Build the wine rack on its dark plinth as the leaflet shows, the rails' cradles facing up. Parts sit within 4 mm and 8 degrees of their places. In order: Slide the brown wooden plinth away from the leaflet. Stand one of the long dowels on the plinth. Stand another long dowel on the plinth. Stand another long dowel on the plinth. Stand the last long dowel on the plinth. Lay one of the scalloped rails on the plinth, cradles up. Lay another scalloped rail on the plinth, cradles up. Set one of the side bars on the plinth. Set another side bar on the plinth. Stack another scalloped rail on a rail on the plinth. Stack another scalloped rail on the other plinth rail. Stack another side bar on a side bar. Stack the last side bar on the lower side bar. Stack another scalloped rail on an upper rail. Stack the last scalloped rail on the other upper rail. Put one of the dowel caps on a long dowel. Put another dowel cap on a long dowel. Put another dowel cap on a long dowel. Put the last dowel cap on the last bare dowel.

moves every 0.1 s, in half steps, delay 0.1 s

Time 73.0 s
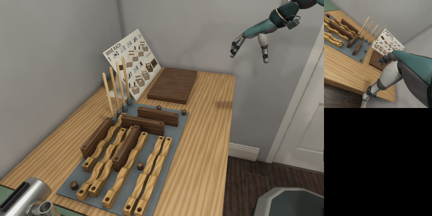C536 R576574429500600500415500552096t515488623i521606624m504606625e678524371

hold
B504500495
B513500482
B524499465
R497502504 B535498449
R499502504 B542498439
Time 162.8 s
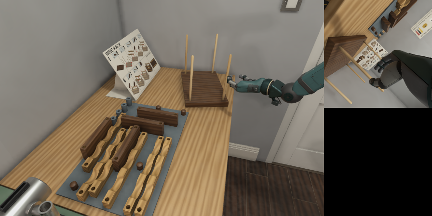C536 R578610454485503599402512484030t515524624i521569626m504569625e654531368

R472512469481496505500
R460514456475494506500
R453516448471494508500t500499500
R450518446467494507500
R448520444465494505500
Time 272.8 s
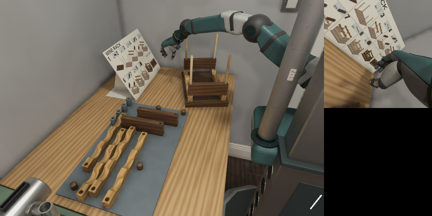C536 R505616537507596528416490553033t515523624i521571625m504571625e583553443

B489500504
B478500508
B469500513
B461499517
B454499520
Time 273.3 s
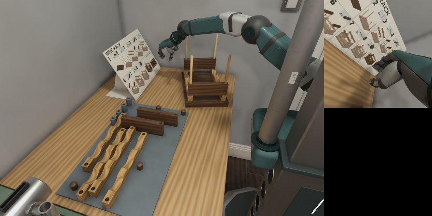C536 R499616528506596529415490551033t515523624i521571625m504571625e580553435

B446499521
R500498498 B440499523
B436498525
B434498527
B432498526
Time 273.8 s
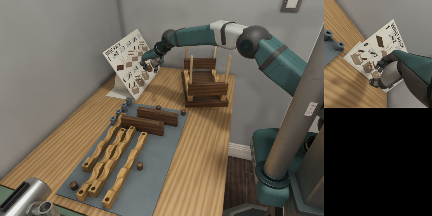C536 R477616488503596529411490544033t515523624i521571625m504571625e566553402

B431498526
B432498526
B436499525
B440499523
B445499522
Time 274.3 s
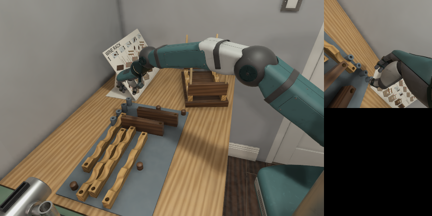C536 R455616433500596529406490534033t515523624i521571625m504571625e551553354

B451499520
B459499516
R501500504 B468499512
B478500508
B487500504
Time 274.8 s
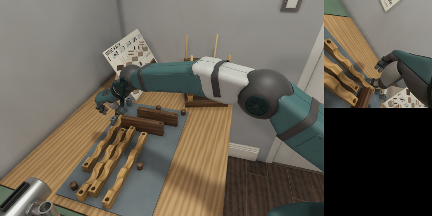C536 R444615400498596530404490528033t515523624i521571625m504571625e546553330

hold
hold
hold
R500500498
hold
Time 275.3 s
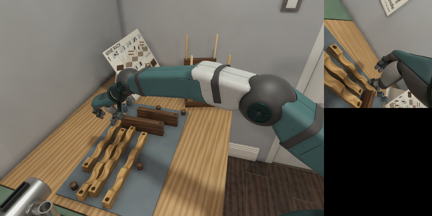C536 R444616398498596529404490527033t515523624i521571625m504571625e546553329

hold
hold
R491526505
R480554513498500500500
R469578518498500498500
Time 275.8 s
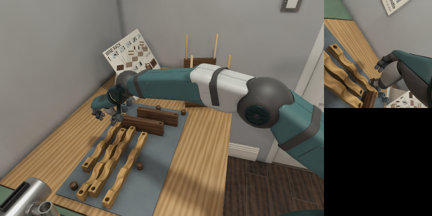C536 R442619398498596529404490527033t515523624i521571625m504571625e545554329

R467584519498500498500
R471574516
R478556513
R489528506
R498510502
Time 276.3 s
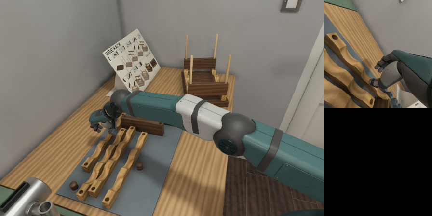C536 R435638402500596528404492527033t515523624i521571625m504571625e537582334

hold
hold
R500516500
R500534500
R500542500
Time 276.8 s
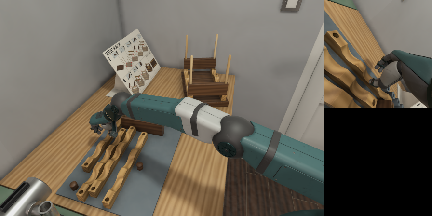C536 R435641402500596528404492527033t515523624i521571625m504571625e537582334

R500538502
R500536500
R500532500
R500520500
hold
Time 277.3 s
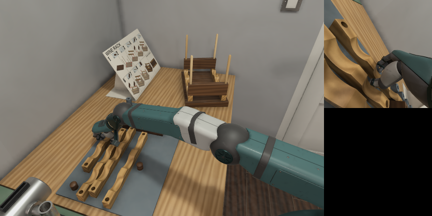C536 R435650402500596528404492527033t515523624i521571625m504571625e537589334

hold
Rt500506500i500496500m500495500
hold
Ri500496500m500495500
Rt500503500i500496500m500495500
Rt500501499i500496500m500495500
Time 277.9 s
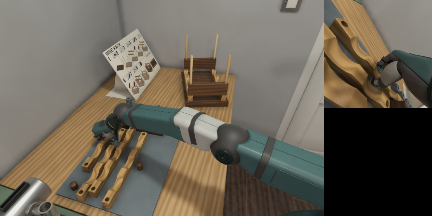C536 R435650402500596528404492527025t515526625i521567625m504566625e537589334

Ri500496500m500495500
Ri500496500m501500500
Rt500501500i500496500m500501500
Rt501505499i500498499m500497499
Rt501514497i499493497m500494498
Rt502522494i499488496m500491497
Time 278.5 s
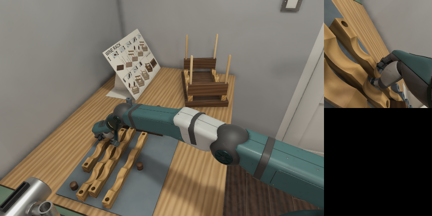C536 R435650402500596528404492527022t515525624i521562626m504563626e537589334

Rt503524493i499487496
Rm500492497
Rt503524492i499486495m501491497
R500502500
hold
hold
